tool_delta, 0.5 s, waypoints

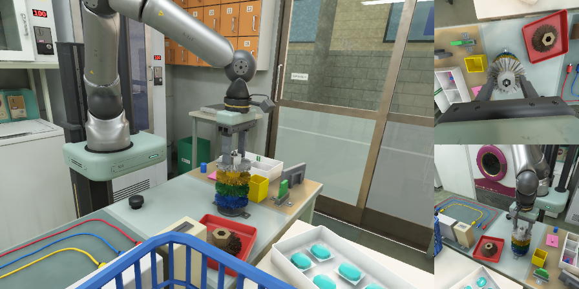R 54 236 634, 0 100 0, -63 0 -78, 56. Camera 399, 1 31 95, 100 -4 0

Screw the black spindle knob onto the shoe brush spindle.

R467527461500500499500
